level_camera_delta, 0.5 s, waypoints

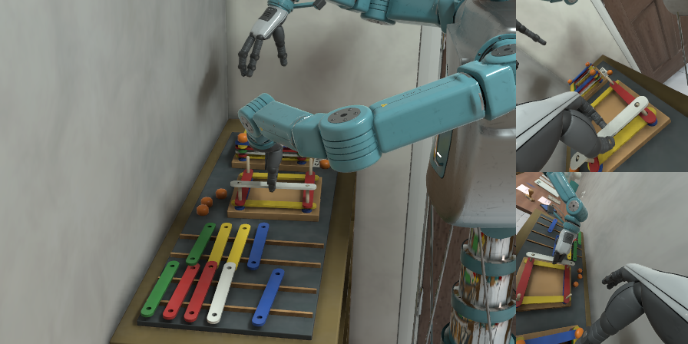R 15 552 1841, -1 100 0, -73 0 -68, 96, tips 15 -12 123, 21 106 124, 4 106 125. L 27 744 1603, 0 100 0, -11 0 -99, 8, tips 15 -31 124, 15 -63 125, 6 -45 63. Base. Camera 834, 0 41 91, 100 1 0

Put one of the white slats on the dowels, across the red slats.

R500500500 L500527500500500500492t501486495i502514496m500500499 B500500500
